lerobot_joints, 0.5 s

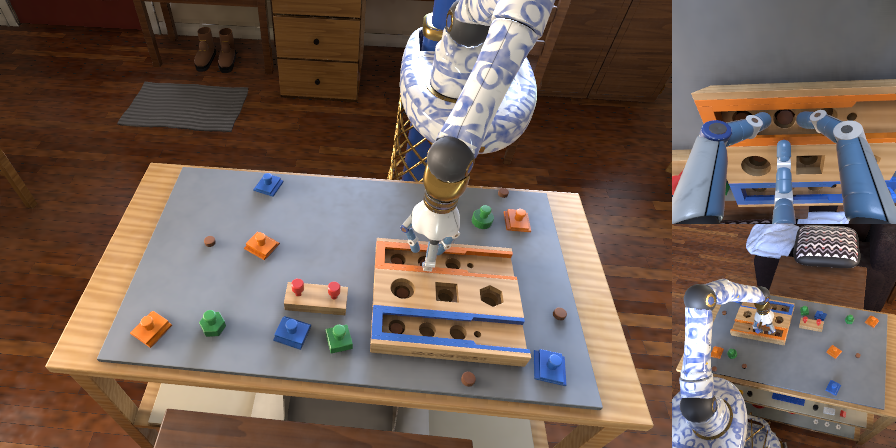R joints -12 46 -28 97 29 44 -89, 545 -73 69, 0 0 -100, 53 85 0, 34, tips 0 -25 146, 22 12 146, -22 12 146. Torso joints 538. Base. Camera 1153 -200 843, -65 -6 -76, -10 99 1
{"j1.pos": -11.8, "j2.pos": 45.7, "j3.pos": -28.1, "j4.pos": 97.4, "j5.pos": 28.8, "j6.pos": 44.4, "j7.pos": -88.5, "grip.pos": 24, "thumb_x.pos": 0.0, "thumb_y.pos": -25.3, "thumb_z.pos": 146.4, "index_x.pos": 22.2, "index_y.pos": 12.2, "index_z.pos": 146.5, "middle_x.pos": -21.6, "middle_y.pos": 12.3, "middle_z.pos": 146.3, "t1.pos": 537.7, "forward.pos": 0.0, "left.pos": 0.0, "turn_left.pos": 0.0}

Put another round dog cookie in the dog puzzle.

{"j1.pos": -12.4, "j2.pos": 44.6, "j3.pos": -28.8, "j4.pos": 96.5, "j5.pos": 27.8, "j6.pos": 45.9, "j7.pos": -87.6, "grip.pos": 25, "thumb_x.pos": 0.0, "thumb_y.pos": -25.5, "thumb_z.pos": 146.4, "index_x.pos": 22.4, "index_y.pos": 12.4, "index_z.pos": 146.5, "middle_x.pos": -21.6, "middle_y.pos": 12.4, "middle_z.pos": 146.3, "t1.pos": 537.6, "forward.pos": 0.0, "left.pos": 0.0, "turn_left.pos": 0.0}
